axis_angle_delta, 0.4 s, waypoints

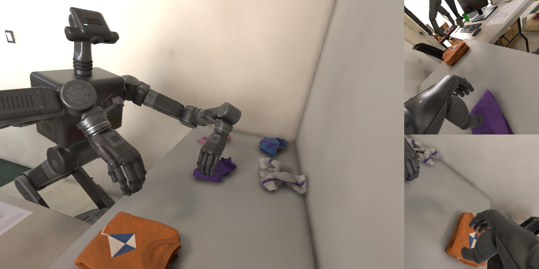R 478 -231 963, 0 0 -100, 100 8 0, 50, tips 15 14 124, 21 79 125, 4 79 125, -12 79 122, -28 81 110. L 552 107 858, -1 0 -100, 7 100 0, 57, tips 15 -11 125, 21 -83 125, 4 -83 126, -13 -84 122, -28 -86 110. Base. Camera 827 -562 1304, -38 83 -40, 89 45 9

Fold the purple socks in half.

right gripper: 4.9; thumb: 0.0 -0.1 0.0; middle: 0.0 0.0 0.0; ring: 0.0 -0.1 0.0; little: 0.0 0.0 0.0
left position: 0.5 2.4 2.2; thumb: 0.0 -0.1 0.0; index: 0.0 -0.1 0.0; middle: 0.0 0.0 0.0; ring: 0.0 -0.1 0.0; little: 0.0 0.0 0.0
base: 0.0 0.0 0.0
